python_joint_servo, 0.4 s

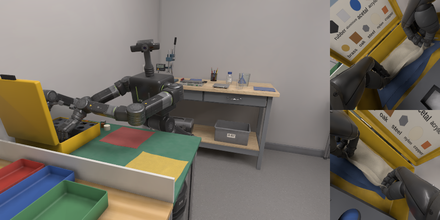R joints 72 23 -29 66 43 -91 -4, 667 -241 819, -19 -7 -98, 92 35 -20, 0, tips 16 44 122, 20 59 125, 4 58 125, -12 53 121, -28 55 109. L joints 88 1 -80 71 35 -79 75, 637 -85 809, 10 -5 -99, -99 -5 -10, 0, tips 16 -38 126, 21 -52 126, 4 -52 127, -13 -48 122, -27 -50 110. Torso joints 172. Base. Camera 1084 974 1307, -74 -61 -29, -64 77 2
right.servo_j([1.258, 0.396, -0.499, 1.146, 0.746, -1.586, -0.077])
right.gripper.move(0.000)
right.move_thumb(0.016, 0.044, 0.122)
right.move_index(0.020, 0.059, 0.125)
right.move_middle(0.004, 0.058, 0.125)
right.move_ring(-0.012, 0.053, 0.121)
right.move_little(-0.028, 0.055, 0.109)
left.servo_j([1.529, 0.019, -1.398, 1.247, 0.608, -1.374, 1.302])
left.gripper.move(0.000)
left.move_thumb(0.016, -0.038, 0.126)
left.move_index(0.021, -0.052, 0.126)
left.move_middle(0.004, -0.052, 0.127)
left.move_ring(-0.013, -0.048, 0.122)
left.move_little(-0.027, -0.050, 0.110)
torso.move(0.172)
base.move(0.000, 0.000, 0.000)

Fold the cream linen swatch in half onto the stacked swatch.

right.servo_j([1.265, 0.393, -0.497, 1.144, 0.746, -1.583, -0.077])
right.move_thumb(0.017, 0.057, 0.117)
right.move_index(0.020, 0.049, 0.122)
right.move_middle(0.004, 0.053, 0.123)
right.move_ring(-0.012, 0.053, 0.122)
left.servo_j([1.531, 0.027, -1.387, 1.256, 0.616, -1.374, 1.301])
left.move_thumb(0.017, -0.061, 0.117)
left.move_index(0.020, -0.040, 0.122)
left.move_middle(0.004, -0.046, 0.123)
left.move_ring(-0.013, -0.047, 0.122)
left.move_little(-0.028, -0.050, 0.109)
